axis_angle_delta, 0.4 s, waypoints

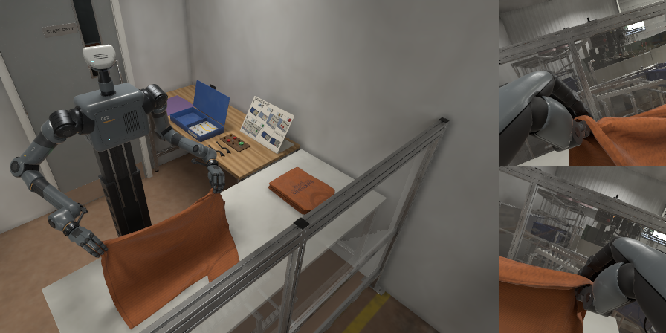R 499 -320 1096, 54 35 -77, 82 -2 57, 0, tips 18 47 120, 24 58 125, 6 55 124, -13 51 121. L 504 250 1096, 52 -43 -74, -82 1 -58, 0, tips 16 -44 121, 24 -56 126, 6 -53 125, -13 -48 121. Base. Camera 1533 -473 2195, -58 54 -60, 67 74 2

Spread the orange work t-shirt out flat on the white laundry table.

right position: -4.3 0.0 -2.3; rotation: 0.03 1.00 -0.01 5.1; thumb: 0.3 2.2 -1.2; index: -0.2 -2.2 -1.0; middle: 0.0 -1.0 -0.5; ring: 0.0 0.0 0.0
left position: -4.3 0.0 -2.3; rotation: -0.02 1.00 0.03 5.5; thumb: 0.5 -2.5 -1.3; index: -0.2 2.4 -1.1; middle: 0.0 1.0 -0.5; ring: 0.0 0.0 0.0
base: 0.0 0.0 0.0
